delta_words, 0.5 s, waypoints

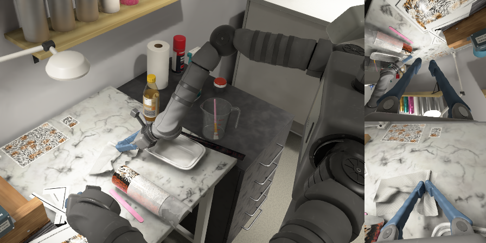R -173 975 973, -71 67 23, 30 0 95, 1. L -194 760 563, -26 71 66, -96 -24 -12, 22. Camera 1047, 4 65 76, 100 -6 0

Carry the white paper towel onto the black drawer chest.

R close 1 L right 0
